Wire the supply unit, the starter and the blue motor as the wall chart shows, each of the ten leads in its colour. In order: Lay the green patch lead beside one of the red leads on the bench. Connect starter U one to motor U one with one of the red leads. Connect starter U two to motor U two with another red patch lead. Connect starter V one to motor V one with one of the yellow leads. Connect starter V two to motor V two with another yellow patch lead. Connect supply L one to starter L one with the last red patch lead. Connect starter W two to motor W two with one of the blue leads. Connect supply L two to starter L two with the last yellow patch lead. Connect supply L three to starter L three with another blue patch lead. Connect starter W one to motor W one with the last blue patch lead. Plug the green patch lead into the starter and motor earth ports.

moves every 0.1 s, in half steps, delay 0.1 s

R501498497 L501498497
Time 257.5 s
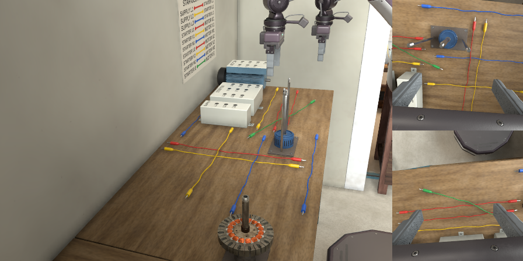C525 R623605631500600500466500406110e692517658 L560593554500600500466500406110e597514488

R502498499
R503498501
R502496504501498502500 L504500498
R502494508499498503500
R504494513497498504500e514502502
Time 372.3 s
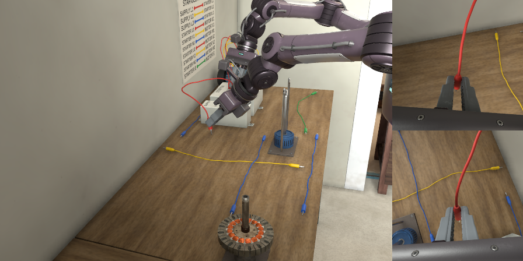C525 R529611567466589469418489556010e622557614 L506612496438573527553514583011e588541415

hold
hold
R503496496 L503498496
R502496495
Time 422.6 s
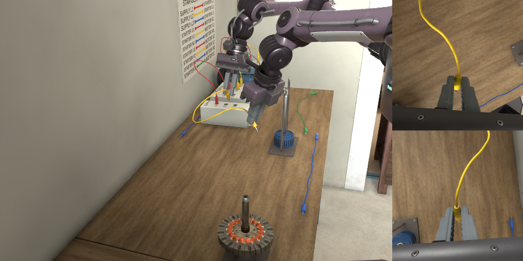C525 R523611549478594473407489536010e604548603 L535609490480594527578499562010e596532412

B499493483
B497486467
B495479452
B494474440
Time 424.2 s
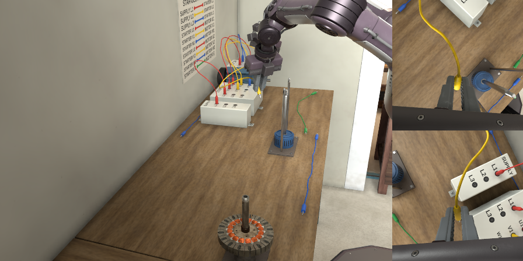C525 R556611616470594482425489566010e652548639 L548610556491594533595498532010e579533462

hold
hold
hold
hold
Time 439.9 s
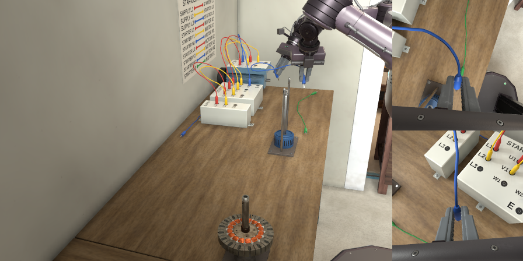C525 R578622642445581477464502593011e692568648 L593612588504592540600500491011e580534487

R433468508498524519500 L405486575547492497500
R438472506497522521500 L393494559541494498500
R445480502496520524500 L383502544536494500500
R451488500496520524500 L378512533532496502500
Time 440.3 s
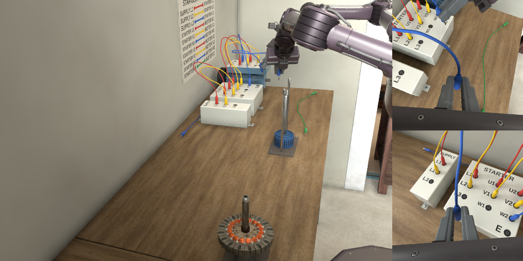C525 R563616645431571486481501598011e686566649 L572610604503574567600499496011e572546482

R453498499498518523500 L380522528530496501500
R454512496500516522500 L385536525527496500500
R454532496500516522500e474500502 L394556525525496501500
R459550498500514518500 L412570525521498501500
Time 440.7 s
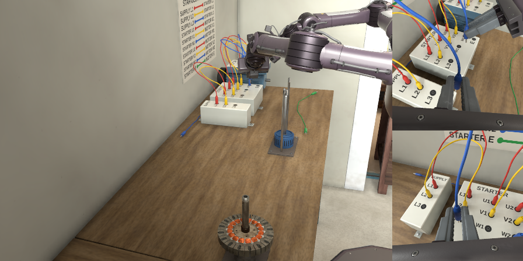C525 R552618645419558495494500600011e684567649 L546616612501558581600499499011e568560482

R468562498500508513500 L443576521514498502500
R481562498501504506500 L471568514
R492546497502502504500 L490550507503498501500
R498524496 L499528503
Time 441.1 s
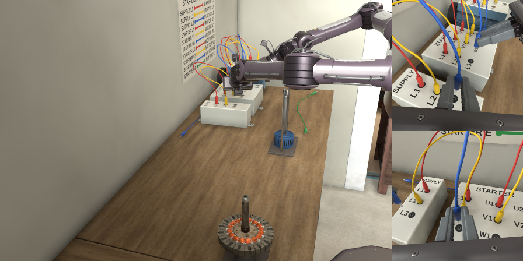C525 R545631645415552500500500600011e677569649 L534631617500551586600500500011e568574489

R500510496 L504512498
hold
hold
hold
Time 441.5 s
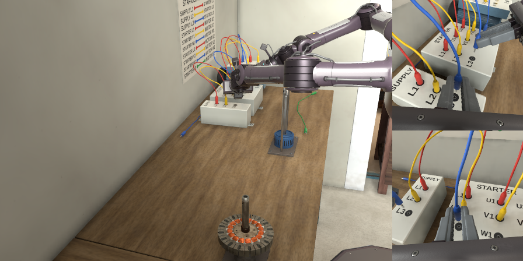C525 R544633645414551500500500600011e675570649 L534633617500551586600500500011e569577490

hold
hold
R502494495 L504498494
L503498492
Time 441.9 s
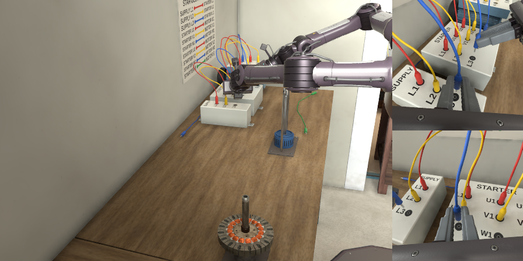C525 R544633645414551500500500600011e675570649 L534633617500551586600500500011e569577490

hold
hold
hold
R501504497 L502504499
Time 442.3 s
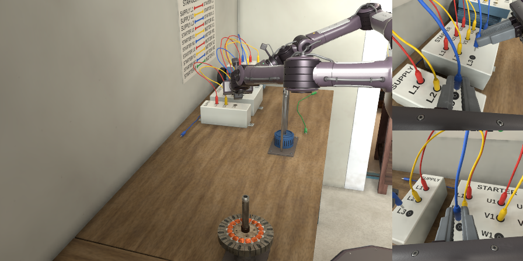C525 R544633645414551500500500600011e675570649 L534633616500551586600500500011e569577489

R501510497499500498500 L501510497
R501514497 L501516497
R501514497e487512500 L499518498
R501516497e487514500 L501518497
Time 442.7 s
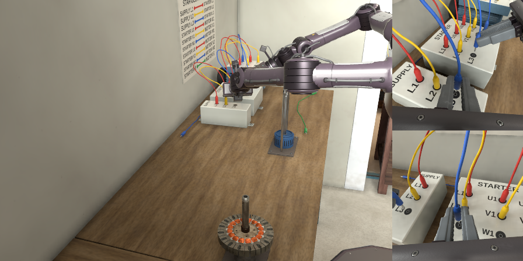C525 R544636645415552500500500600011e675570649 L534636617500551586600500500011e569578490

R504518498 L503516496
R504516498 L501514497
R504512498 L501514497
R501508497
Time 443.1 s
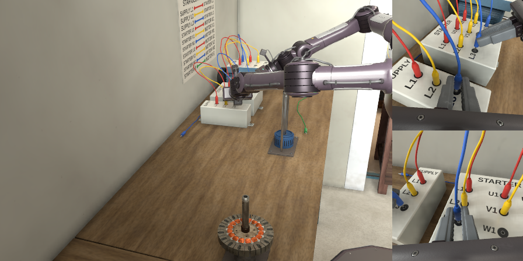C525 R544639645414552500500500600011e674572649 L534640617500551586600500500011e569580491

R503504496501500497500 L503504496
hold
hold
R503512496 L503512496
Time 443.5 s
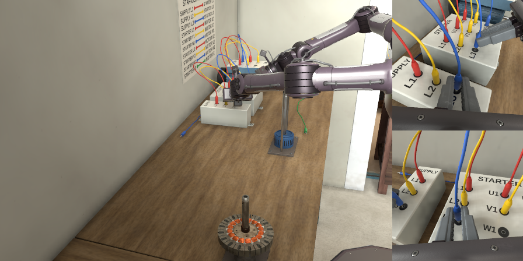C525 R544640645415552500500500600011e673572649 L534641617500551586600500500011e569581491

R503524496 L503522496
R505536496 L503532496
R505538497 L505534496
R505540497 L505536496
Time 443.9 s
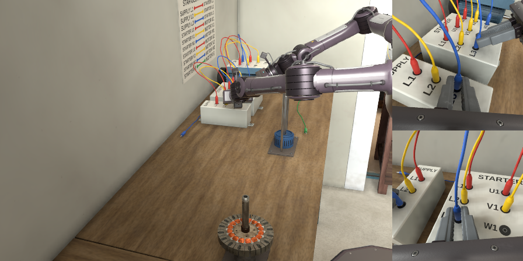C525 R544642645413550501500499600011e672573649 L534642617499549587600501500011e570583492

R505536496 L505536496
L505538496
R505532497 L505536496
R505524497 L503528496
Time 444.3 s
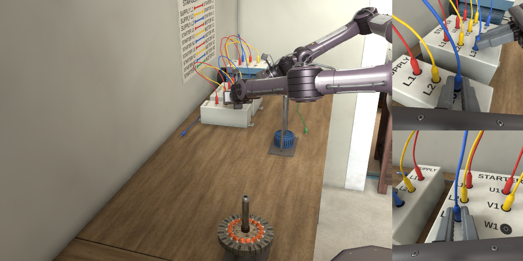C525 R544643645413549501501499600011e671574649 L534643617499548588600501501011e570584492

R505514497 L505512496
R504504498 L503504496
R504496498 L503496496
L502496495496500500500
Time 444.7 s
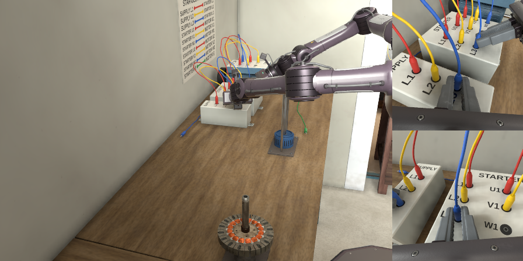C525 R544643645414551500500500600011e672574649 L534644617500549587600500500011e570584492

R503494496
hold
hold
hold
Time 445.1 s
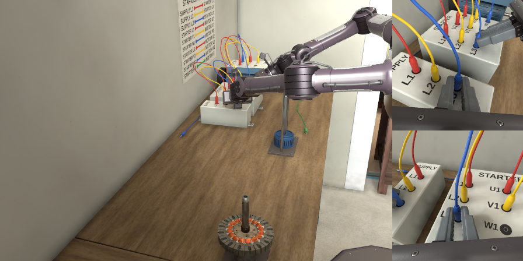C525 R544643645415553500500500600011e673573649 L534644617500551586600500500011e570583492

hold
hold
hold
hold
hold
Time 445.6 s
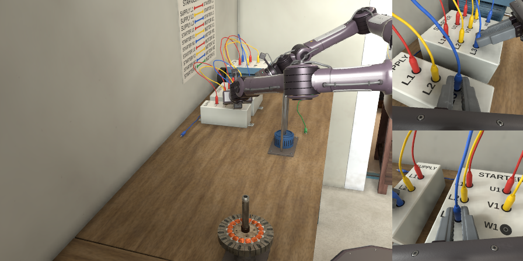C525 R544643645415553500500500600011e673573649 L534644617500551586600500500011e570583492

R505494497500500500523 L502496495500500500510
R505496497
hold
R504498498 L502498495
hold
R501502497
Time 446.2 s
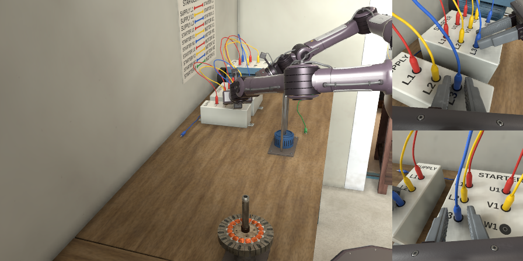C525 R544642645415552500500500600034e673573649 L534643617500551586600500500021e570583492

R503498496 L503498496
R510490497500502500500 L504488485498500501500
R519478497499504498500 L504478467498498501500e491472473
R531470496498512492500 L507470437496492500500e482460444
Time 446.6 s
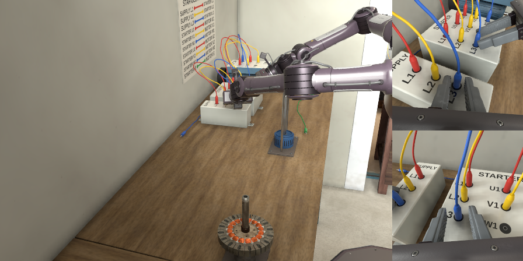C525 R545642645415553500500500600034e674573649 L534643616500552586600500500021e569582491

R541466493496518487500e510494502 L508466407490486498500e483456415
R543466492492524484500e520486499 L508466385486484498500
R544470494489530483500 L509468378484482499500
R542474495487532482500 L510472375483480497500
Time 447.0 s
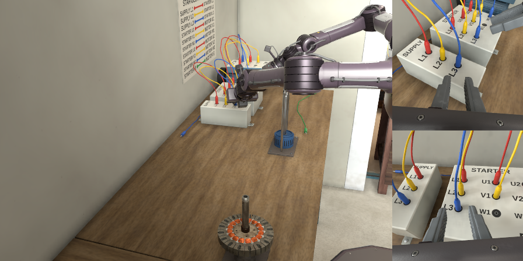C525 R553636644420560509513503599034e680571649 L535636598492557582600500509021e566571472

R540478496485532483500 L511476372482480495500
R538478495483534484500 L511476372482480495500
R537478493481536485500 L511478372482478495500
R535478494480536486500 L511478372481478494500
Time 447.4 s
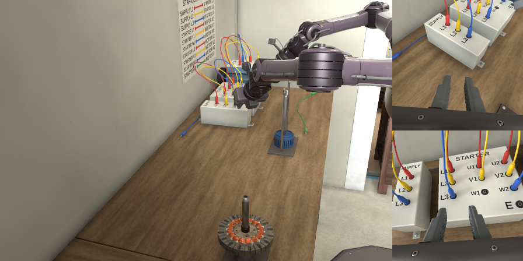C525 R561631643432570519538511592034e681568649 L537630570482567572597500525021e569562450

R535480494479536488500 L511480372480478492500
R535482494477536489500 L511480372482478491500e544482425
R535482494476538492500 L511480372482478491500e548484430
R533482495475538494500e488482497 L511480372482478491500e550492433
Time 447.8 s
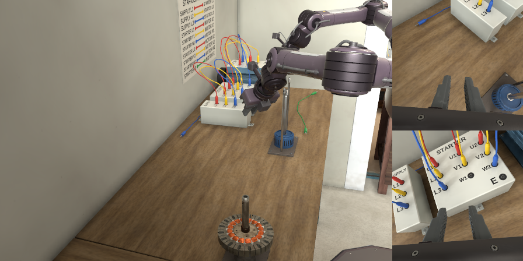C525 R568627642443578524559519578034e678565649 L539626546475576560592500539021e578557431

R530482494476538496500 L510482375482478491500e548504439
R527484496479534499500 L509484391485480492500e542506450
R522488496483526502500 L508488412488484493500e532508466
R515492499487518502500 L506492439492490493500e522504481
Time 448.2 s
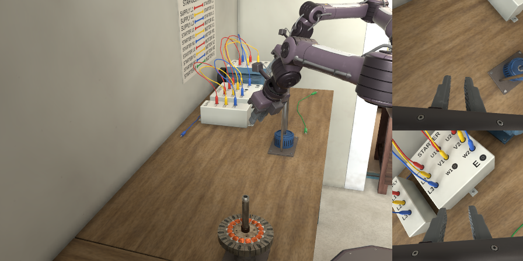C525 R575623641453585523580530551034e678563649 L542622517470584545583500555021e589558416

R511496499493512499500 L504494462495494494500
R504498500497506499500 L502498481496496497500
hold
hold
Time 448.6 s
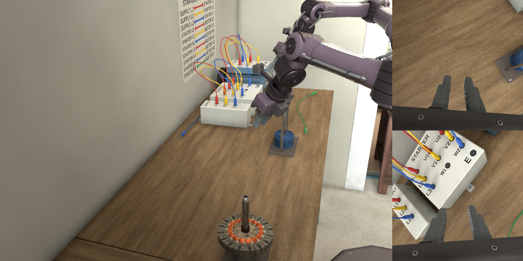C525 R578622641455586523585534541034e679563649 L542621508471587541580499559021e593559412

R504498498
hold
hold
hold
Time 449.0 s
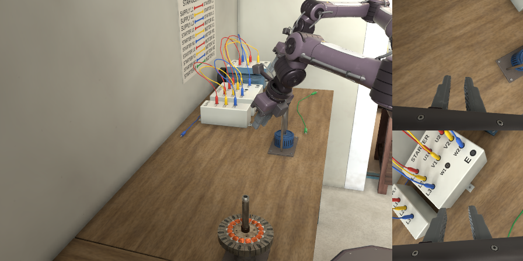C525 R578622641455586523585534541034e679563649 L542621508471587540580499560021e593559412

L500498500
hold
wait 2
B500500503
B500502512
